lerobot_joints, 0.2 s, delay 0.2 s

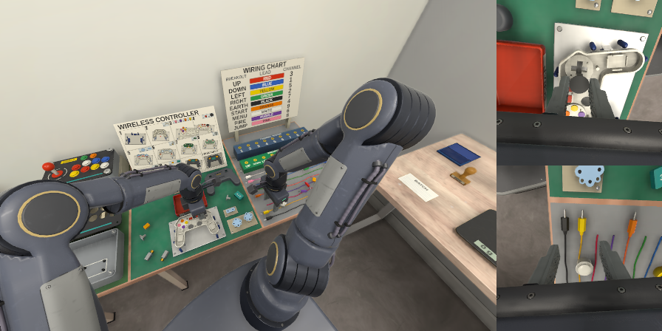R joints 43 11 16 132 -39 34 -79, 284 -346 882, 1 0 -100, 99 -13 1, 51. L joints -32 58 12 88 -33 53 -39, 416 -104 872, 0 0 -100, -97 23 0, 25. Torso joints 516. Base. Camera 35 -49 1528, 53 -40 -75, -60 -80 0
{"right_j1.pos": 43.2, "right_j2.pos": 10.9, "right_j3.pos": 15.7, "right_j4.pos": 131.9, "right_j5.pos": -38.8, "right_j6.pos": 33.6, "right_j7.pos": -78.8, "right_grip.pos": 47, "left_j1.pos": -31.8, "left_j2.pos": 58.5, "left_j3.pos": 12.0, "left_j4.pos": 88.0, "left_j5.pos": -33.2, "left_j6.pos": 52.7, "left_j7.pos": -39.3, "left_grip.pos": 23, "t1.pos": 516.5, "forward.pos": 0.0, "left.pos": 0.0, "turn_left.pos": 0.0}

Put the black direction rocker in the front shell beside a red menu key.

{"right_j1.pos": 43.2, "right_j2.pos": 10.9, "right_j3.pos": 15.7, "right_j4.pos": 131.9, "right_j5.pos": -38.7, "right_j6.pos": 33.6, "right_j7.pos": -78.8, "right_grip.pos": 47, "left_j1.pos": -32.6, "left_j2.pos": 60.5, "left_j3.pos": 11.8, "left_j4.pos": 87.0, "left_j5.pos": -33.8, "left_j6.pos": 51.6, "left_j7.pos": -39.0, "left_grip.pos": 19, "t1.pos": 516.5, "forward.pos": 0.0, "left.pos": 0.0, "turn_left.pos": 0.0}
